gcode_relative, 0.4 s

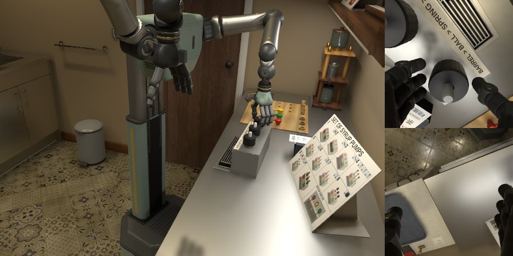R 449 -500 1320, 0 0 -100, 0 100 0, 126, tips 0 -75 145, 23 74 147, 0 74 147, -23 74 147. L 481 136 1023, 0 0 -100, -85 53 0, 63, tips 0 42 145, 23 -39 146, 0 -39 147, -23 -39 147. Base. Camera 974 -1141 1626, -51 74 -44, 82 58 3

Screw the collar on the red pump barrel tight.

T2 G91 G1 X0.0 Y0.0 Z0.3 A0.1 B0.1 C-2.4 S43.9
T2 M100 (thumb) 0.0 -9.8 0.0
T2 M100 (index) 0.0 11.6 -0.2
T2 M100 (middle) 0.0 11.7 0.0
T2 M100 (ring) 0.0 11.2 0.0
